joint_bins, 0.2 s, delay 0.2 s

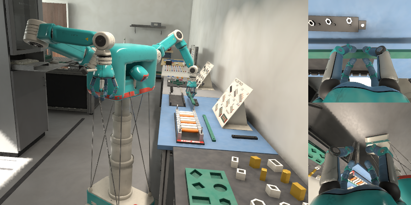R joints 66 117 -60 122 112 -86 -101, 303 -481 303, 1 -1 -100, -57 82 -1, 42, tips 0 -28 123, 28 0 123, 0 27 123, -28 0 123. L joints 5 120 -62 108 -63 31 -28, 187 634 79, 1 1 -100, 97 -23 0, 26, tips 0 19 122, 19 0 122, 0 -20 122, -20 0 122. Torso joints 481. Base. Camera 980 -1177 559, -51 81 -27, 84 55 6

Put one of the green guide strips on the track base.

128 128 128 128 128 129 128 85 128 128 128 128 128 128 128 128 128 128 128 128 134 128 147 149 100 142 180 22 128 128 128 128 128 128 128 128 128 129 128 127 128 128 128 128
